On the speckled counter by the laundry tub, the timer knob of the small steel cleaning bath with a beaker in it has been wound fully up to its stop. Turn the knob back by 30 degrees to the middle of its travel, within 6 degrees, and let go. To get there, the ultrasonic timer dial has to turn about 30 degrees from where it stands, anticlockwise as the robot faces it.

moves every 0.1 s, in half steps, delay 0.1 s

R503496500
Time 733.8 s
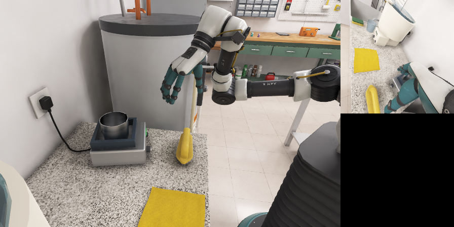C532 R511566386501600499420500440096t515488623i521606624m504606625r487607622l472604602e556584436

Rm500498500
Ri498500500m500481499r500489501l500498501
Ri496500500m500456485r500458494l502476507
Ri495500500m502444462r502436467l506446496
Rm502457456r503448447l507438468
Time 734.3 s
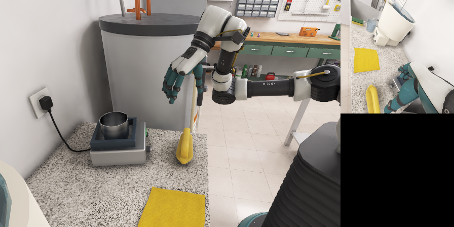C532 R511566387501600499420500440087t515488623i518605624m504574618r487579621l473591608e556584437

Ri498500500m502481467r502475453l504461454
Rr501496475l501488464
Rm500499493r500500493l500500483
Rm500500496r500500498
R504490498r500500498l501500496
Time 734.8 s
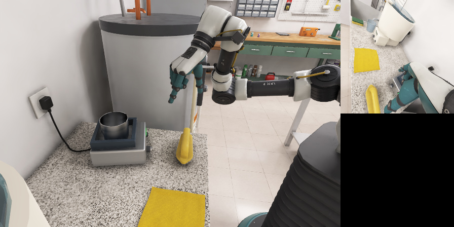C532 R511566387501600499420500440072t515488623i516605624m506544577r490540568l478539562e556584437

R504478498e505484507
R506462500499500502500e508468507
R506444502e508452507
R510428504497500503500e504446501
R512418505497500503500e503438503
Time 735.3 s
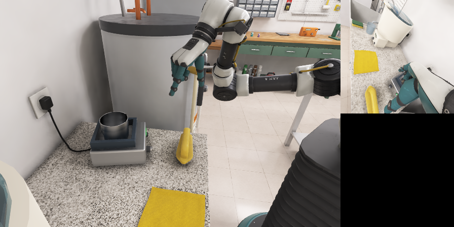C532 R512558387500600499420499440072t515488623i516605624m506544575r490540566l479539559e557579436

R510424504499500504500e506440508
R509432502499500504500e508442512
R509434502e508442512
R509430502497500503500e508440512
R509434502e508442512
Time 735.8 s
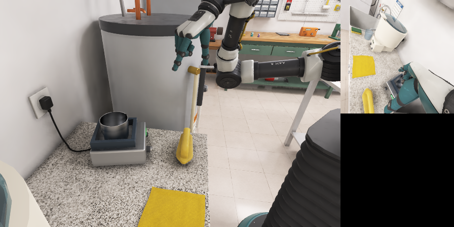C532 R514541388497600496420495440072t515488623i516605624m506544575r490540566l479539559e557565435

R507434501e506442511
R507440501499500502500e508444512
R506450500e511450520
R503468500e512464523
hold
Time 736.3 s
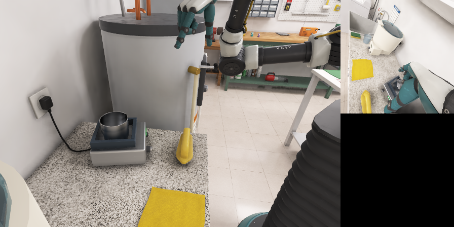C532 R515528389496600495420494440072t515488623i516605624m506544575r490540566l479539559e558552436

hold
hold
hold
hold
R479522472493510496500t500504501i499496501
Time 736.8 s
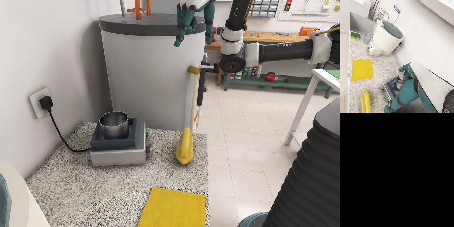C532 R514527389496600495420494440072t515488623i516605624m506544575r490540566l479539559e559550438

R457550449485522493500t500512501i499489501
R450568451482536487500t500511501i500489501
R459562478485546484500t500513500i500487500
R466562500483556480500t500512500i500489500
R467566508481564479500t500509501i500491501m500500499r500501499
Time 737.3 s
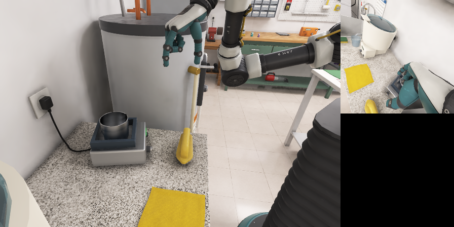C532 R506540381503599484408496462050t515502624i515591625m506544575r490540566l479539559e559559428

R465574510481568479500t500505500i500496500r500501500
R465578510483570480500t500510500i501491500m500500499r500500499
R465584510483572480500t500501500i500500499r500500501
R468586512484574481500t500499500i500502500
R473590516486574483500m500500501
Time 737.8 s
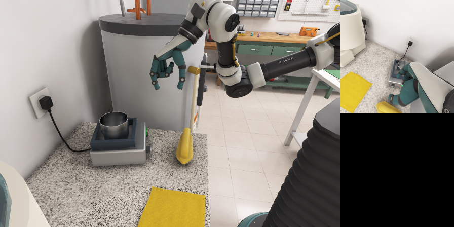C532 R497559383506594466402513518035t515512625i515581625m506544574r490540566l479539559e563570425

R476592519487574484500
R479596521489574485500
R482602524490574487500
R488606526494572489500
R491610529495570490500
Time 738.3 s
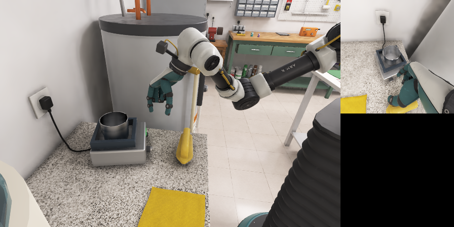C532 R490583388494590457433528568040t515509625i515585625m506544575r490540566l479539559e569580419

R495606527497566492500
R498602527500560494500
R502592523500552497500
R506580521500544497500
R506564518501534498500
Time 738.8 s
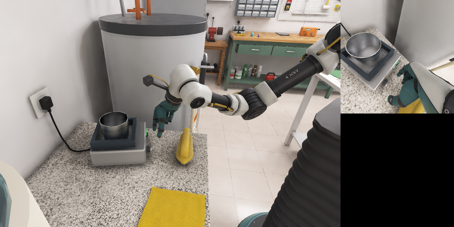C532 R488608394479590462475533591040t515509625i515585625m506544575r490540566l479539559e575588414

R507552514501526498500
R503530508500516500500
hold
R503496500500502500500
hold
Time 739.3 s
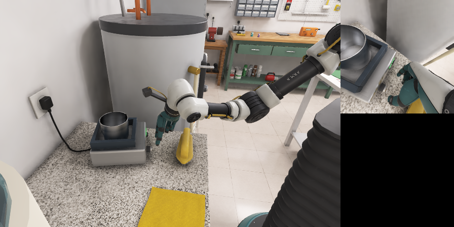C532 R488618397474590466490533594040t515509625i515585625m506544575r490540566l479539559e578590413

hold
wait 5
R492502491t500511500i500489500
R480510483t500512500i500488500
R474518475t500512500i500488500
R476520476497500500500t500510500i500488500
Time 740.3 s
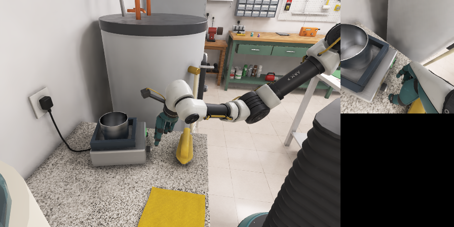C532 R487619396474590466490533594029t515517625i515577626m506544575r490540566l479539559e577589410

R483518480t500510500i500488500
R489516488t500510500i501487500
R495510493t500512500i500493500
R498506496t500500499i500496500
Rt501512496i501488496m500500498r500500499l500500499
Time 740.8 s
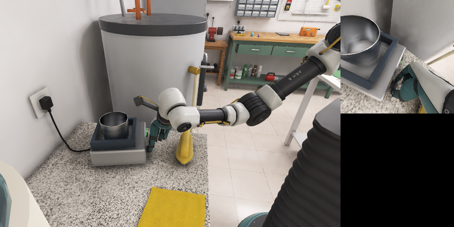C532 R482623392474590465490534594010t515528625i516562626m506544575r490540566l479539559e575587404

Rt503522491i504477490m500500497r500500497l500500497
Rt504532487i506470485l501500497
Rm500500497r500500497
Rt504532487m500500497r500500497l501501498
Rm500500497l500500498
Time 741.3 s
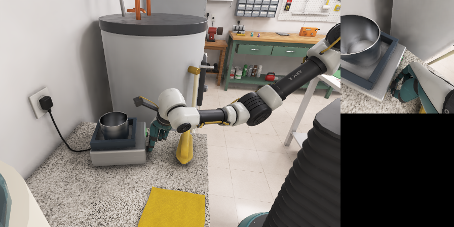C532 R482624392474590465491534594008t515529624i516560625m506544572r490540563l479539556e575587404

Ri506471486m500500497r500500497l500500498
Rm500500497r500500497l500500498
hold
Rm500500497r500501497l500501498
hold
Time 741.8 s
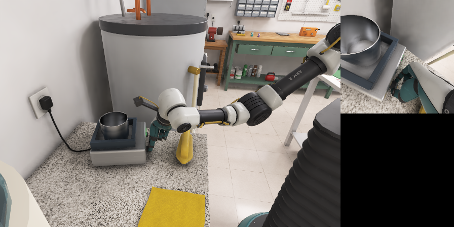C532 R482624392474590465491534594008t515529624i515561625m506545567r490540559l479540553e575587404

R503502497
R502504494504498501500m500500497r500501499l500501499
R504504493519498503500
R502504489541500504500
R503504484557502504500r499501499
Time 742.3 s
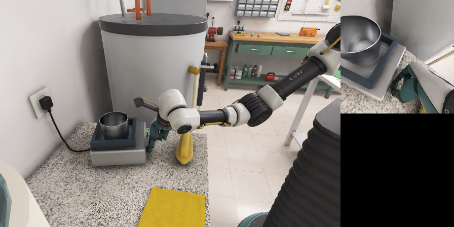C532 R482624391473591468490530595008t515529624i515561625m506545563r490541557l478541551e575588402

R504504483564500505500
R503504484559500506500
R503506487547500504500
R502506491531500503500
hold
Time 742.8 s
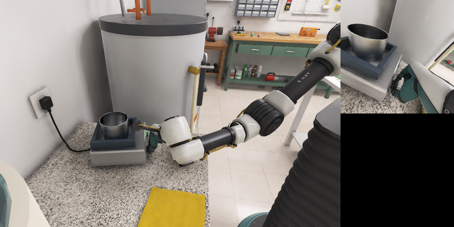C532 R482623390469594511490486598008t515530624i515561625m506545563r490542556l478542551e576585386

R503506497
R501506498501500498500
hold
hold
R501498498500500500500
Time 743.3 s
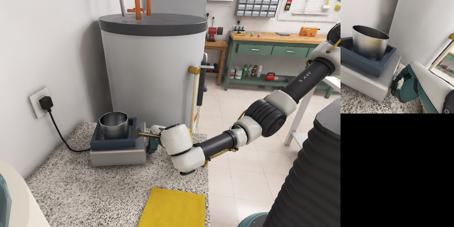C532 R482623390468593517490478597008t515530624i515562625m506545563r490542556l478542551e576584384

hold
hold
R501498498
R503496500
hold
hold
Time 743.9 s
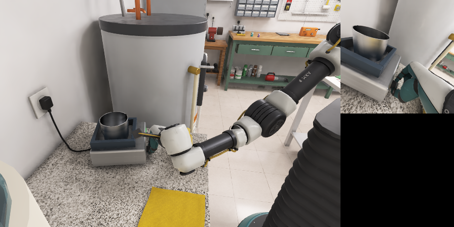C532 R482623390468593517490478597008t515530624i515561625m506545563r490542556l478542551e576584384

hold
R503496500
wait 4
Rt502517495i503482494
Rt500502500i500498500
Rt500498500i500502500
Rt500496500i500504500
Rt500492499i500509499m500500502r500499502l500500501
Rt500491500i500510499m500500504r500500504
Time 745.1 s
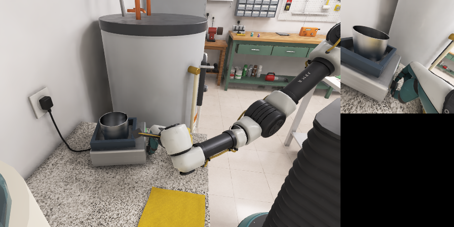C532 R482623390468593517490478597013t515527624i515565626m506545563r490542556l478542551e576584384

Rt500495500i500506500m500500506r500499503l501498505
Rt500499500m500500506r500499507l500499503
R507494498t500501500m500500506r500499505l501497504
R513490498i500499500m500499505r500499504l501498503
R521478497m500500502r500500502l501499504
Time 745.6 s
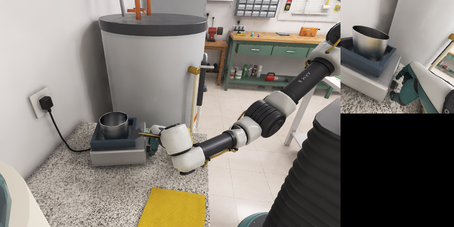C532 R482623390468593517490478597023t515521624i515573626m506544571r490540564l478539556e576584384

R530460499m500500502r500500502
R531442501
R533430502
R529428504
R524436505
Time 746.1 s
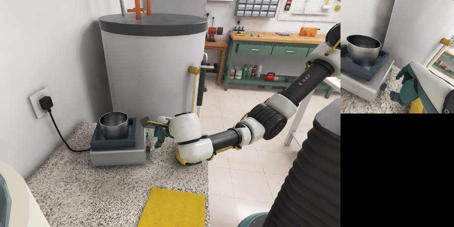C532 R489612390468593517490479597022t515521624i515572626m506544574r490540566l479539559e579589387

R517450504
R510472504
hold
R503496500
hold
hold
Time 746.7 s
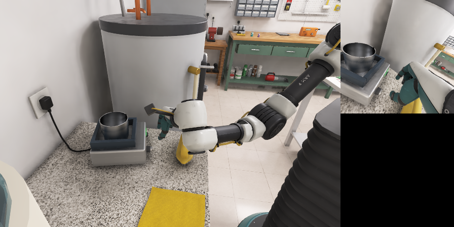C532 R491605391468593517490479597022t515521624i515572626m506544574r490540566l479539559e580589388

hold
R504494498
R506492500
hold
hold
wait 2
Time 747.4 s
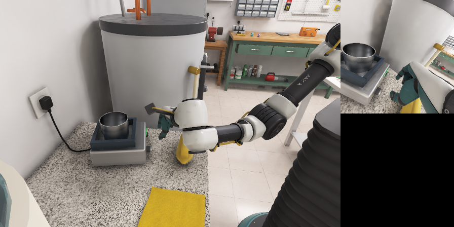C532 R491604391468593517490479597022t515521624i515572626m506544574r490540566l479539559e580589388

hold
hold
hold
hold
hold
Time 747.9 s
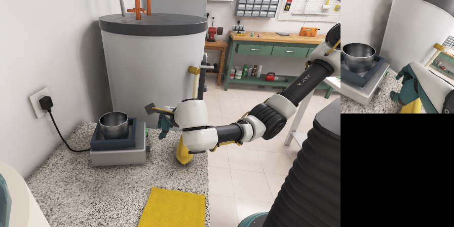C532 R491604391469593517490479597022t515521624i515572626m506544574r490540566l479539559e580589388

hold
hold
hold
R504496498
done
